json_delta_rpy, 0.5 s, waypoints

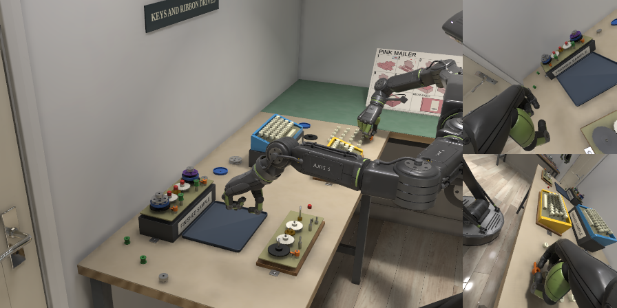R 366 -562 840, 1 0 -100, 33 94 0, 4, tips 18 30 107, 19 53 109, 7 45 65, -10 41 59, -21 40 53. L 519 472 1002, 0 -2 -100, -100 -2 0, 14, tips 17 -27 106, 17 -67 108, 7 -44 74, -10 -40 66, -21 -39 60. Base. Camera 87 1541 1687, 36 -84 -41, -92 -40 0

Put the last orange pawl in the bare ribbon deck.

{"right": {"position": {"x": 48.2, "y": 64.6, "z": 50.0}, "rotation": {"roll": -0.1, "pitch": -0.1, "yaw": -12.0}, "grip": 0.00, "thumb": {"thumb_x": -0.3, "thumb_y": 1.4, "thumb_z": -2.0}, "index": {"index_x": 1.0, "index_y": -5.2, "index_z": -2.9}, "middle": {"middle_x": 0.0, "middle_y": -0.4, "middle_z": 0.2}, "ring": {"ring_x": -0.9, "ring_y": 1.5, "ring_z": -1.4}, "little": {"little_x": 0.7, "little_y": -0.1, "little_z": 0.3}}, "left": {"position": {"x": -0.1, "y": 0.3, "z": 0.0}, "thumb": {"thumb_x": -0.1, "thumb_y": 0.0, "thumb_z": -0.1}, "middle": {"middle_x": 0.0, "middle_y": 0.0, "middle_z": 0.1}, "ring": {"ring_x": -0.1, "ring_y": 0.1, "ring_z": -0.8}, "little": {"little_x": 0.3, "little_y": 0.1, "little_z": 0.0}}, "base": {"forward": -0.6, "left": -0.6, "turn_left": 0.0}}
